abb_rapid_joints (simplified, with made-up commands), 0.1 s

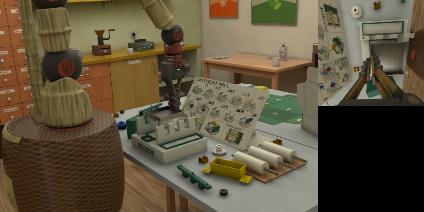R joints 2 -3 37 112 0 33 -97, 446 -12 866, 0 0 -100, -100 -9 0, 2. Torso joints 150. Base. Camera -219 -1152 1254, 44 85 -28, 88 -47 -6
MoveAbsJ [1.7,-3.0,37.1,112.2,0.1,33.4,-97.0], v10, fine, tool0;
g_MoveTo 1.8;
Set_torso [150.0];
Set_base [0.0,0.0,0.0];

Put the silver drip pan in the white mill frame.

MoveAbsJ [1.7,-2.2,37.7,112.0,0.1,32.5,-96.8], v40, fine, tool0;
g_MoveTo 0.4;
Set_base [0.1,0.0,0.0];
